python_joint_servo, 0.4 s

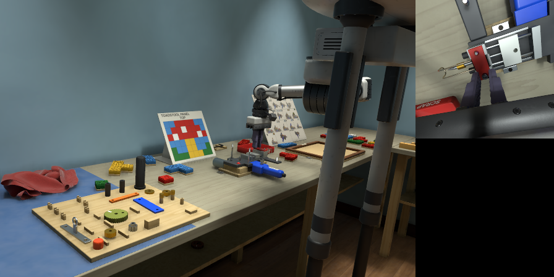R joints 85 93 -96 115 -90 83 -150, 632 -211 89, 0 0 -100, 1 100 0, 15. Torso joints 619. Base. Camera -254 925 397, 71 -68 -20, -68 -73 7
arm.servo_j([1.492, 1.625, -1.678, 2.009, -1.567, 1.448, -2.615])
arm.gripper.move(0.015)
torso.move(0.619)
base.move(0.000, 0.000, 0.000)

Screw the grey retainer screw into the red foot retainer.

arm.servo_j([1.491, 1.628, -1.677, 2.010, -1.564, 1.449, -2.671])
arm.gripper.move(0.000)
